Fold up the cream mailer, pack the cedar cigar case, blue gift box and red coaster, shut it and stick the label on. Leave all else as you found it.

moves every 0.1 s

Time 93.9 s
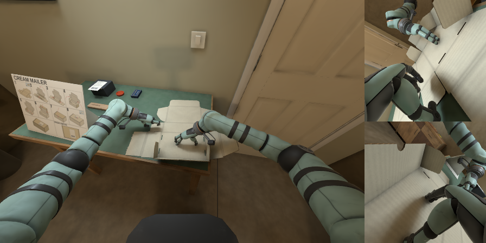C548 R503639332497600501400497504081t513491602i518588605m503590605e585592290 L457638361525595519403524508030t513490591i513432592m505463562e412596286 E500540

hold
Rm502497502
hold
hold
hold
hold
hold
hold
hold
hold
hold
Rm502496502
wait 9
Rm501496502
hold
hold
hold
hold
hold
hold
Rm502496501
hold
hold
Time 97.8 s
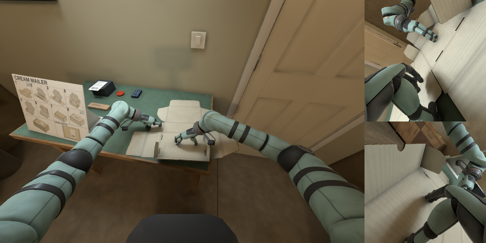C548 R503639333497600501400497505081t512491602i518588605m503589605e585592290 L458641361524595519403523508031t513491591i513432592m505463562e414597287 E500540

L503501500t499500500
L503499500
L503496500
Rm503497502 L503493500t499498500
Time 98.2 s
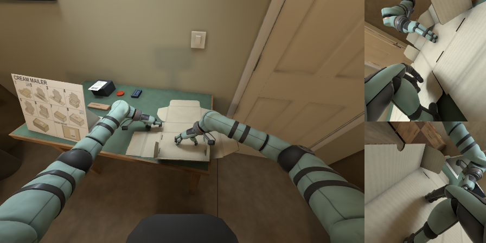C548 R503639332497600501400497505081t513491602i518588605m503589605e585592290 L459640361524595519403523509032t513492591i513432592m505463562e414596287 E500540

L503490500t499497499
L504488500
Rt496504500 L506486500
Rm502497502 L508484500t499496499
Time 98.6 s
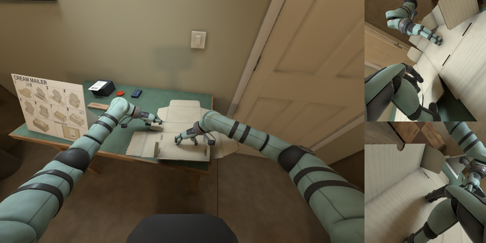C548 R503639332497600501400497505081t512491602i518588605m504589605e586592290 L460635361524595519403523509032t513492591i513432592m505463562e413595287 E500540

L511484499t499496498
L514483499
L518484499t499496498
L521486499
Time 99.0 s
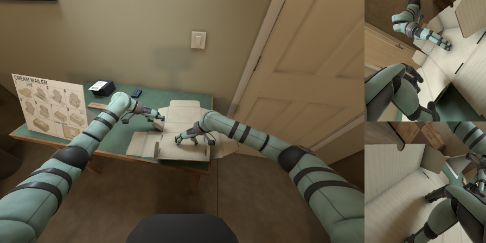C548 R503639333497600501400497505081t512491602i518588605m503589606e586593290 L465627361524595519403523509029t512489590i513432592m505463562e412594288 E500540

Rm502498501 L524490499
Rt498503500 L527493500500500499500
L529499499
L530506499t500502500
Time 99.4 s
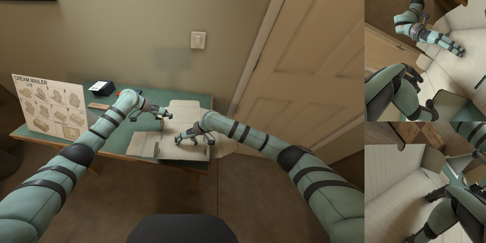C548 R503639333497600501400497504081t512492602i518588605m503590605e585593290 L476624361524595520403523509025t511485589i513432592m505463562e415593291 E500540

Rt499503501 L528512499t501503501
L526516500t501506501
L524516500t501506501
Rt499503501m502498502 L520516498
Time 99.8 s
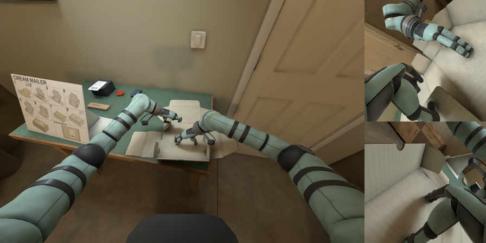C548 R503639332497600501400497504081t513492602i518588605m504589605e585592290 L487630360525595519403523509030t512490591i513432592m505463562e423595291 E500540

L516518498t501503500
L512519499
L507514499
Rt499502500m502498501 L502506500t501500500
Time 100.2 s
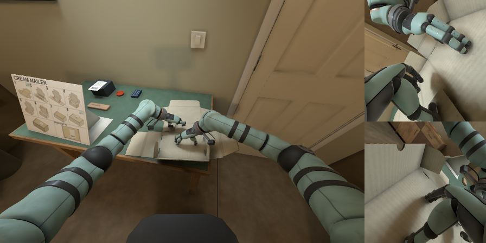C548 R503639332497600501400497504081t513492603i518588605m504589606e585592290 L492638360525595519403524509032t513492591i513432592m505463562e428598290 E500540

hold
hold
Lt500499500
Lt500499499
Rt500502500
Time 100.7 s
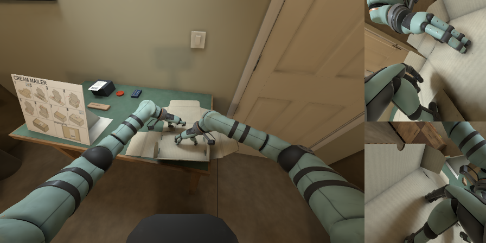C548 R503639332497600501400497504081t513492602i518588605m504590605e585592290 L492638360525595519403523509031t514491591i513432592m505463562e429598290 E500540

Rm501498501 Lt499499499
hold
hold
hold
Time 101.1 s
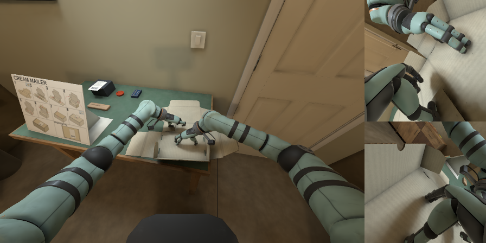C548 R503639332497600501400497504081t513492602i518588605m504589605e585592290 L492638360525595519403523509030t513490591i513432592m505463562e429598290 E500540

hold
hold
hold
hold
Lt500501500
Rt501502501
hold
hold
hold
Rm501499501
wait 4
L498490499
L496479499
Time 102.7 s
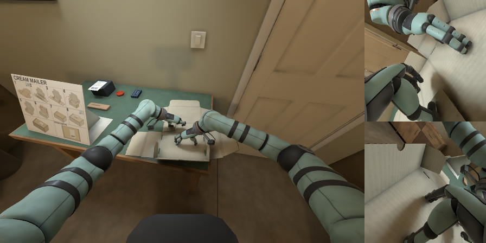C548 R503639332497600501400497504081t513492603i518588605m504589605e585592290 L491637360525595519403523509030t513490591i513432592m505463562e428598290 E500540

Rt502502500 L490468499499500501500
L483461498498500502500
L474464494497500502500
Rm501499502 L466471490496500502500
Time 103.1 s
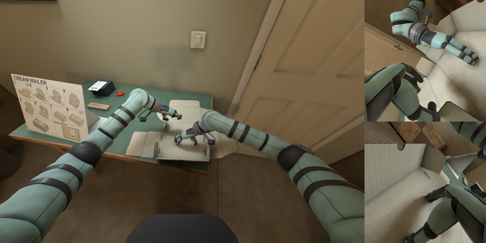C548 R503639332497600501400497504081t513492602i518588605m504590605e585592290 L484621358522596518403521508030t513490591i513432592m505463562e419593291 E500540

L459482486495500501500
L454493482494500500500
L453498480494500500500
Rm500499501 L452500480495500500500
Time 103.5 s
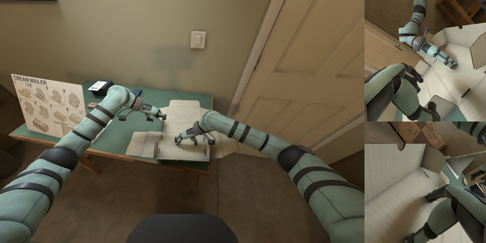C548 R503639332497600501400497504081t513492602i518588605m504590606e585592290 L465616350521597511402520506030t513490591i513432592m505463562e403591285 E500540

L453505480495501500500
L455511480494501499500
L458519480494500499500
L461526481495500499500
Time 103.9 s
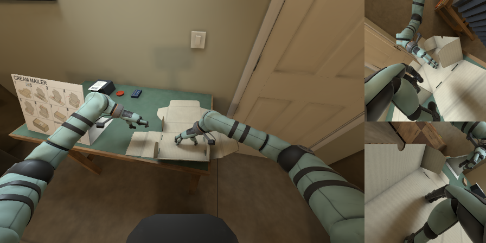C548 R503639332497600501400497504081t513492602i518588605m503590605e585592290 L445621341522597504403522505030t513490591i513432592m505463562e392592275 E500540

L467530484495500498500
L474532487496500499500
L485528492498501500500
L495521496
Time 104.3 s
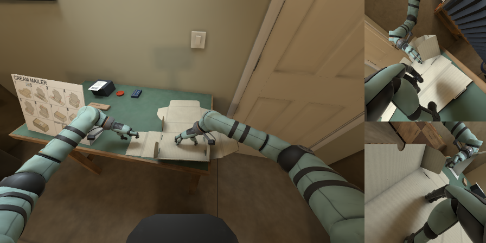C548 R503639332497600501400497504081t513492602i518588605m503589605e585592290 L434634335524597499403524504030t513490591i513432592m505463562e389596269 E500540

L500511499
Rm501500501
L500499500
Rt503502501
hold
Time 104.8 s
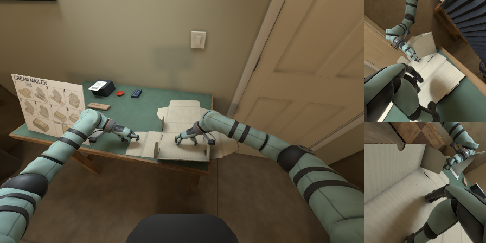C548 R503639332497600501400497504081t513491602i518588605m503589605e585592290 L434637335524597499403524504030t513490591i513432592m505463562e390597268 E500540

hold
hold
Rt503502500
hold
hold
Rm500501501
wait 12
Rm501501500
hold
hold
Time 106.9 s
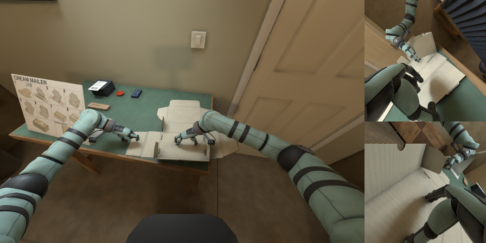C548 R503639332498600501400497504081t513492602i518588605m504590605e585592290 L434637335524597499403524504030t513490591i513432592m505463562e390597268 E500540

hold
Rm500501501
hold
hold
Rt503502500
hold
Rm500501502
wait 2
Rt504502501 L500506500
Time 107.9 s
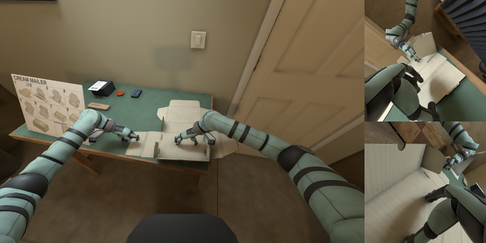C548 R503639332497600501400497503081t513492602i518588605m503590605e585592290 L434637335524597499403524504030t513490591i513432592m505463562e390597268 E500540

L501511501499499500500
L501509501
L502504500
L505501499
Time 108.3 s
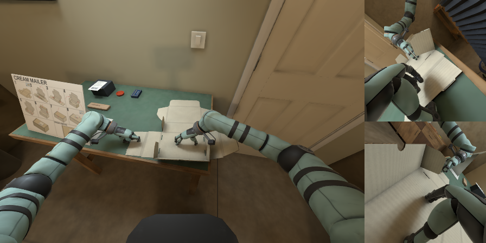C548 R503639332497600501400497503081t513492602i518588605m503590606e585592290 L434641335524597498403524503030t513490591i513432592m505463562e391599268 E500540

L508501499
L506501500
hold
L502499500t500499500
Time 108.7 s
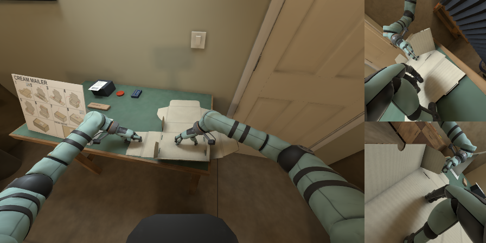C548 R503639333497600501400497503081t513492602i518588605m503589606e585592290 L436641335523597499403523503031t513491591i513432592m505463562e392599269 E500540

Rm501502500 L502497500
L502493500t500498500
L503490499
L504488499
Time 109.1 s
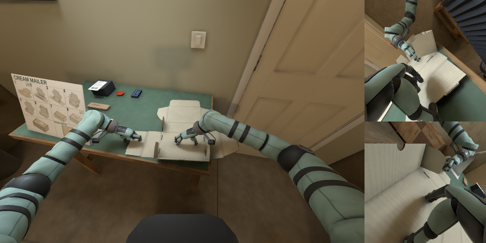C548 R503639332497600501400497503081t513492602i518588605m504590605e585592290 L437638335524597498403524503032t513491592i513432592m505463562e391598268 E500540

Rm500502501 L505487500t500497499
L507485500
L509483499
L511483499t499496499
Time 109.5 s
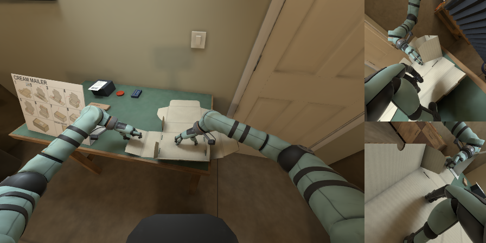C548 R503639332497600501400497503081t513492602i518588605m504589605e585592290 L439632335523597499403523503031t513491591i513432592m505463562e390596269 E500540

L514484499
L516485499t499497499
L515488500t499497499
L510493500
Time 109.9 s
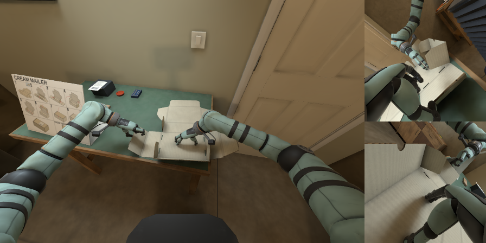C548 R503639333497600501400497503081t513492602i518588605m504590605e585592290 L444626335523597499403523503029t513489590i513432592m505463562e389594271 E500540

Lt499498499
Lt499499499
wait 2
Rm500502500 Lt499501500
hold
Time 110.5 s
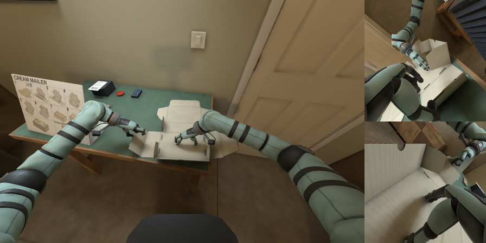C548 R503639332497600501400497503081t513492602i518588605m504590605e585592290 L444626335524597499403524503028t513488590i513432592m505463562e389594271 E500540

hold
hold
Rm500502501 Lt498500500
hold
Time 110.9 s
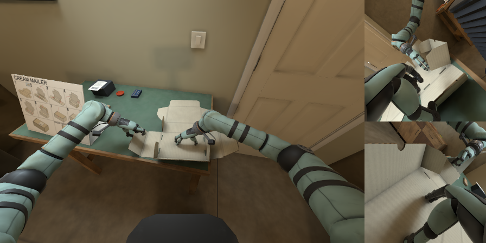C548 R503639332498600501400498503081t513492602i518588605m503590605e585592290 L444626335524597499403524503030t513490591i513432592m505463562e389594271 E500540

hold
L491504500501501498500
L481508500501501496500
L478515501500500494500
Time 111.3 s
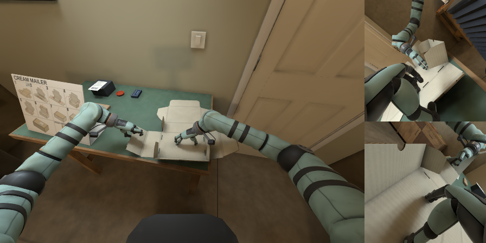C548 R503639332497600501400497503081t513492602i518588605m503590605e585592290 L440628335527596499404527504030t512490591i513432592m505463562e389595269 E500540

L480521501500500492500
L488524500500501494500t501500500
L498523500500500498500
L510514500
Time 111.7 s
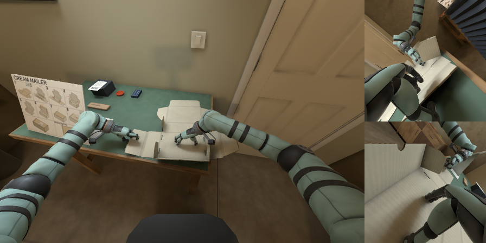C548 R503639332497600501400497503081t513492602i518588605m504590605e585592290 L435638335535594499406535504030t512490591i513432592m505463562e391599268 E500540

L517504499500500500500
L519494498
L518484499
L516472499
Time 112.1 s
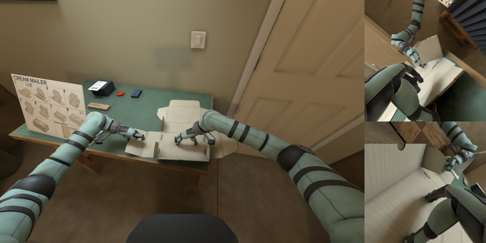C548 R503639332497600501400497503081t513492602i518588605m504590605e585592290 L442636335535594499406535504030t512490591i513432592m505463562e393600268 E500540

L517463499
L521462499
L525464499500500501500
Rm499502501 L530468498500500503500t501500500
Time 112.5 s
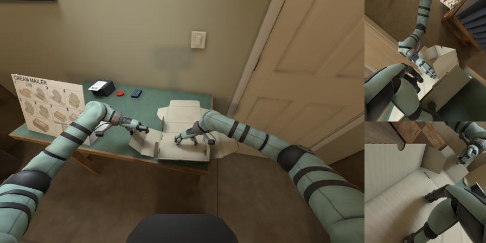C548 R503639332497600501400497503081t513492602i518588605m504590605e585592290 L452620334534594499406534504030t513490591i513432592m505463562e391595271 E500540

L535472498500500505500
L539479498500500508500
L542485498500500509500
Rm500502501 L543490498500500507500
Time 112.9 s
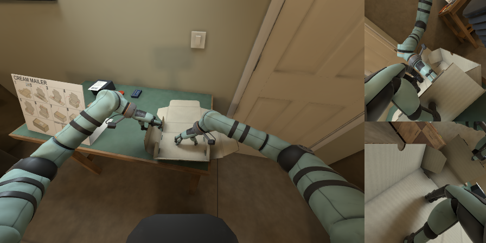C548 R503639332497600501400497503081t513492602i518588605m503590605e585592290 L468611334522597499403522504031t513490591i513432592m505463562e396590280 E500540

L538493498500500505500
L512488499t499499500
L484480500
L471476501
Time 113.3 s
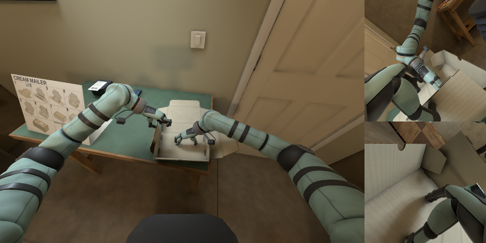C548 R503639332497600501400497503081t513493602i518588605m504590605e584592290 L474605333518598499402518504030t513490591i513432592m505463562e397586284 E500540

L472476502
L483485501
hold
hold
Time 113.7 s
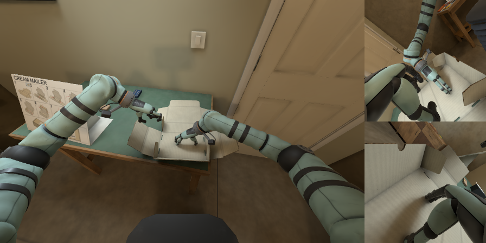C548 R503639332497600501400497503081t513492602i518588605m503590606e585592290 L466599333518598499402518504030t512490591i513432592m505463562e393581283 E500540

hold
L500499500
hold
Rm500501500
hold
Lt500501500
Lt501503505i500496506m500500507
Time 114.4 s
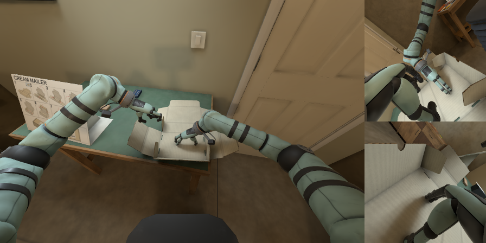C548 R503639332498600501400498503081t513492602i518588605m504590605e585592290 L466599333518598499402518504030t512490591i513432592m505463562e393581283 E500540

Lt502509511i502488512m499493525
Lt499515512i504483512m498470539
Lt500517507m499449533
Li503496501m499455517
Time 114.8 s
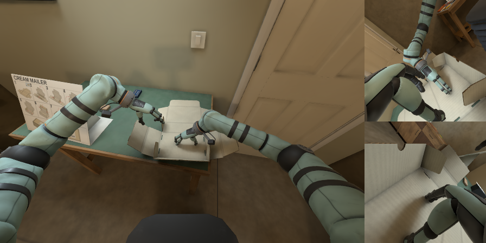C548 R503639332498600501400498503081t513492602i518588605m503590605e585592290 L466599333518598499402518504067t513505604i516413605m503437602e393581283 E500540

Lt500505500i502498500m500476503
Rm499500501 Lt500502499m500490499
Lm500496500
hold
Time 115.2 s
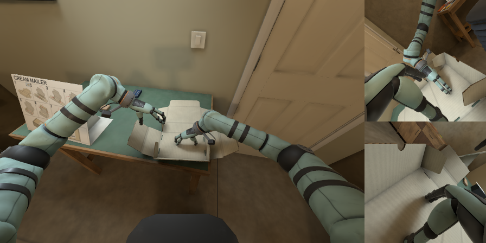C548 R503639332498600501400498503081t513492602i518588605m503590605e585592290 L466599333518598499402518504081t513511603i518413605m503411605e393581283 E500540

hold
Rm500500502
hold
hold
hold
hold
Rm500500501
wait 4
Rm499500500
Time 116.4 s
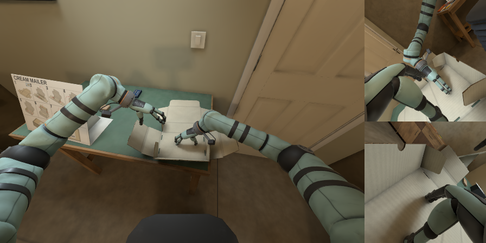C548 R503639332497600501400497503081t513492602i518588605m503590606e585592290 L466599333518598499402518504081t513511603i518413605m503410605e393581283 E500540

hold
hold
Rm500500501
Rm500500501
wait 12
Rm500500502
hold
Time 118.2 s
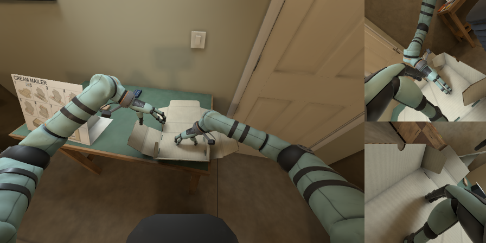C548 R503639332497600501400497503081t513492602i518588605m503590605e585592290 L466599333518598499402518504081t513511603i518413605m503410605e393581283 E500540

hold
hold
hold
Rm500500501
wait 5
Rm500499500
Rm500499500
Rm500499500
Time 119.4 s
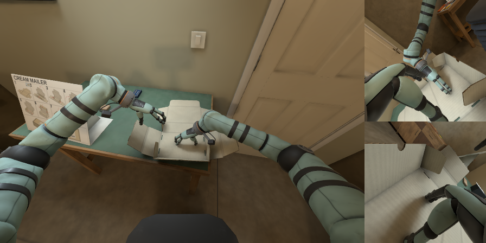C548 R503639332497600501400497503081t513492602i518588605m503590605e585592290 L466599333518598499402518504081t513511603i518413605m503410605e393581283 E500540

Rm500500501
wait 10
Rm500500502
hold
hold
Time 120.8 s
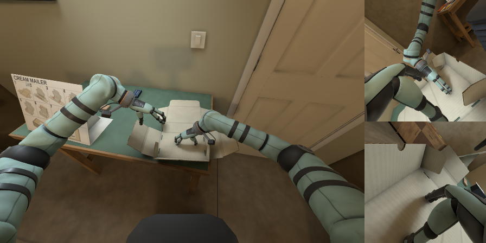C548 R503639332497600501400497503081t513492602i518588605m503590606e585592290 L466599333518598499402518504081t513511603i518413605m503410605e393581283 E500540

hold
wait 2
L501503508502500501500t499496502i500502501m500502500
L502508518505500503500t499490502i500508501m500508500
Rm500500501 L505514528508499505500t500487501i500511500m500512500
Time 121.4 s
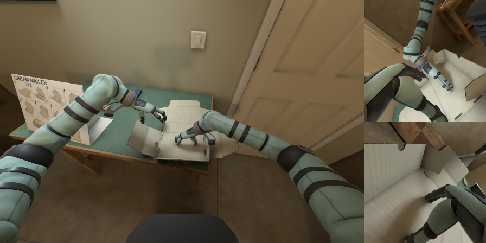C548 R503639332497600501400497503081t513492602i518588605m503590606e585592290 L467601337516599503401516505080t513507604i518416606m503413605e395582285 E500540

L507518537511499507500i500510500m500512500
L507520542512499507500t500493499i500509499m500512500
L507521542512499507500t500494499i500511500m500512500
Rm500499500 L506522535511498507500t500490500i500511500m500512500
